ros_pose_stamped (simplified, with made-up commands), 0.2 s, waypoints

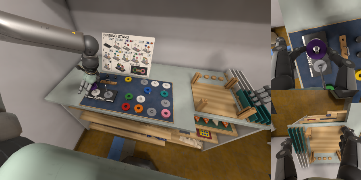R 472 -504 240, 0 0 -100, 0 100 0, 126, tips 0 -75 145, 23 74 147, 0 74 147, -23 74 147. L 515 379 103, 10 33 -94, 96 -28 0, 49, tips 0 36 145, 23 -86 142, 0 -31 146, -23 -78 145. Base. Head 12 50. Camera 130 14 596, 63 13 -77, 20 -98 0
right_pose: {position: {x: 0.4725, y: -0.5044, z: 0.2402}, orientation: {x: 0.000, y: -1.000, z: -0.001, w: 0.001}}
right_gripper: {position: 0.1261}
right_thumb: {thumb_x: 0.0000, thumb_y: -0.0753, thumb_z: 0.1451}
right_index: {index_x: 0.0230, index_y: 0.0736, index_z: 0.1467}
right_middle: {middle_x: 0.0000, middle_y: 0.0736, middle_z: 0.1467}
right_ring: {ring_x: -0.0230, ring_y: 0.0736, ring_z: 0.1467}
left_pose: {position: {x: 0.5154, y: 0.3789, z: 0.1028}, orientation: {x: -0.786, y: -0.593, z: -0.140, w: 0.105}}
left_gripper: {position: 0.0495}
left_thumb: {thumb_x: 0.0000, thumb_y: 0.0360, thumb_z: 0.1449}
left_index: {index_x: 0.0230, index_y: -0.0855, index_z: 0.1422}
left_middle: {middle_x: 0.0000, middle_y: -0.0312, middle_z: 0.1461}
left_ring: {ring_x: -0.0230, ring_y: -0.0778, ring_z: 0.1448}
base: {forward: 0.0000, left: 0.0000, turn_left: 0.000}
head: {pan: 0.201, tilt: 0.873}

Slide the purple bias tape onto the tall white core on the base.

right_pose: {position: {x: 0.4725, y: -0.5041, z: 0.2402}, orientation: {x: 0.000, y: -1.000, z: -0.001, w: 0.000}}
left_pose: {position: {x: 0.5167, y: 0.3787, z: 0.0720}, orientation: {x: -0.787, y: -0.592, z: -0.141, w: 0.103}}
left_gripper: {position: 0.0350}
left_thumb: {thumb_x: 0.0000, thumb_y: 0.0250, thumb_z: 0.1430}
left_index: {index_x: 0.0230, index_y: -0.0891, index_z: 0.1396}
left_middle: {middle_x: 0.0000, middle_y: -0.0137, middle_z: 0.1422}
left_ring: {ring_x: -0.0230, ring_y: -0.0775, ring_z: 0.1449}
base: {forward: 0.0000, left: -0.0001, turn_left: 0.000}
head: {pan: 0.199, tilt: 0.873}
